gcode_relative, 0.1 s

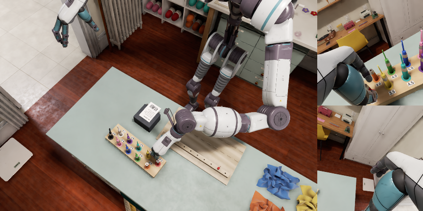R 751 -291 586, -1 0 -100, 98 -20 -1, 119, tips 21 -13 152, 30 130 154, 6 130 155. L 770 177 135, 9 -12 -99, -99 -11 -7, 12, tips 22 -35 153, 23 -81 155, 9 -54 93. Base. Camera 1027 414 1242, -35 -33 -87, -70 72 1

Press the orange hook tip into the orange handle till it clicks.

T2 G91 G1 X-27.6 Y-2.6 Z-1.8 A0.0 B0.0 C1.5 S7.4
T2 M100 (thumb) 0.2 -3.9 -1.0
T2 M100 (index) -0.4 4.7 -1.0
